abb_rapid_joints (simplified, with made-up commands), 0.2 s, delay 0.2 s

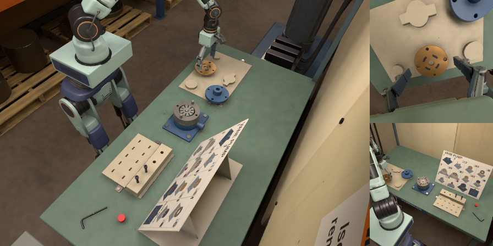R joints -54 44 -6 97 6 39 45, 372 397 56, 1 0 -100, -2 -100 0, 125. Torso joints 439. Base. Camera 809 -616 924, -29 55 -78, 86 51 4
MoveAbsJ [-54.1,44.0,-6.3,96.8,6.5,39.4,45.5], v10, fine, tool0;
g_MoveTo 125.3;
Set_torso [439.4];
Set_base [0.0,0.0,0.0];

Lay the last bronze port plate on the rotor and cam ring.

MoveAbsJ [-53.9,44.1,-6.1,97.2,6.6,38.6,45.2], v10, fine, tool0;
Set_base [-0.2,0.0,0.0];
